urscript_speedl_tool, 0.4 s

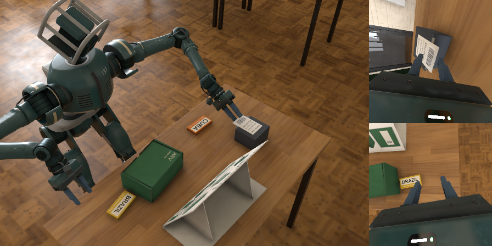R -353 1141 810, 49 82 -29, -51 0 -86, 50. L 243 1242 1318, 63 54 -56, -41 84 36, 38. Base. Camera 1331, 0 70 72, 100 0 0

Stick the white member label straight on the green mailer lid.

speedl(in_tool([0.000, 0.000, 0.000, 0.00, 0.00, 0.00]), a=5) # right
rq_move(139) # right
speedl(in_tool([-0.001, 0.000, 0.000, 0.00, -0.02, -0.01]), a=5) # left
rq_move(255) # left
set_base([0.000, 0.000, 0.000])
